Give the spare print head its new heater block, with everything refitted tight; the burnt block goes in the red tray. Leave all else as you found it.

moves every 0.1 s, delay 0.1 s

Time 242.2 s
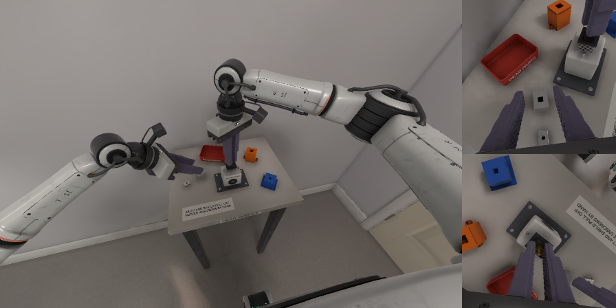C544 R499599339500600500436500423013e570541314 L469609342549573547569500428044e390579253

R500501500500492500500
R500501500500521500500
R500500500500544500500
R500500500500553500500
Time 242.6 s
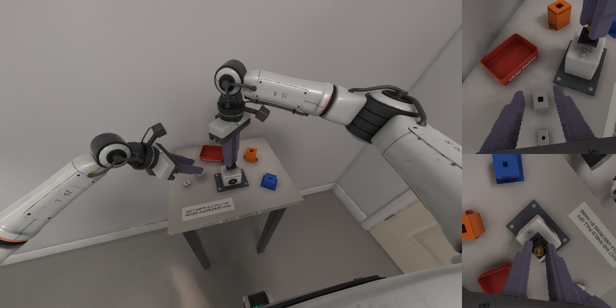C544 R499599339500600500432500426021e570542314 L469609342549573547569500428044e390579253

R500499500500555500500
R499499500500555500500
R500500501500555500500
R500500500500555500500
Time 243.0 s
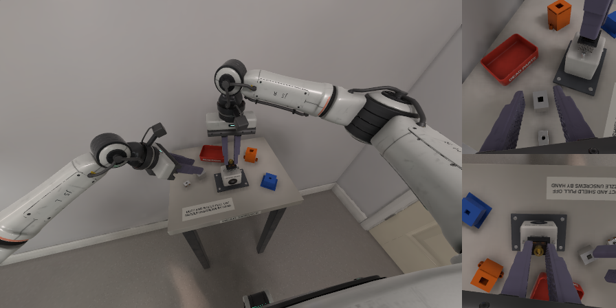C544 R499599339500600500400500499021e570542314 L469609342549573547569500428044e390579253

R500500500499555500500
R500500500499555500500
R500500500500555500500e501497500
R500500500500555499500
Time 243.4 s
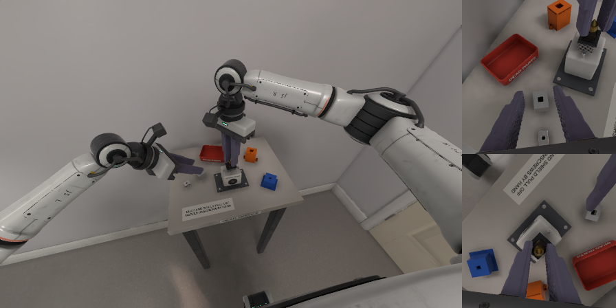C544 R499599339500600499432500573021e570543314 L469609342549573547569500428044e390579253

R500500500500555500500
R500500500500555500500
R500500500500555500500
R500500500500555500500
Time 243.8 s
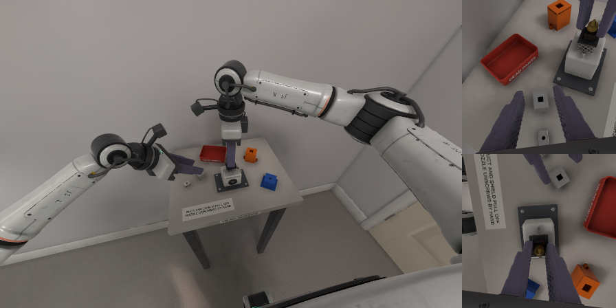C544 R499599339500600500508500600021e570542314 L469609342549573547569500428044e390579253

R500500500500555500500
R500500500500555500500
R500500500500555499500
R500500500500555499500
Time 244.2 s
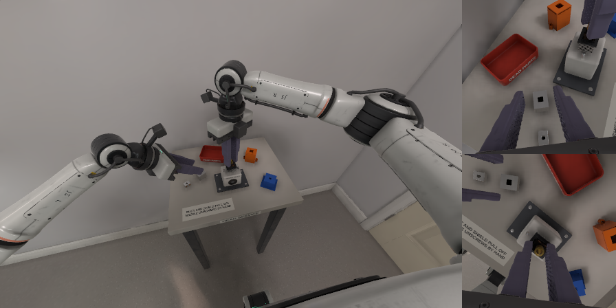C544 R499599339500600500579500562021e570543314 L469609342549573547569500428044e390579253

R500500500500555500500
R500500500500555500500
R500500500500555500500
R500500500500555500500
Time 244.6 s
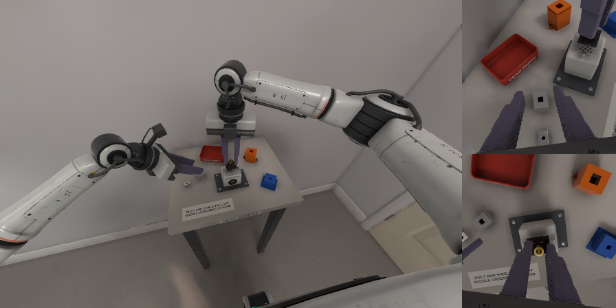C544 R499599339500600500599500484021e569544314 L469609342549573547569500428044e390579253

R500500500500555500500
R500500500500555500500
R500500500500555500500
R500500500500555500500
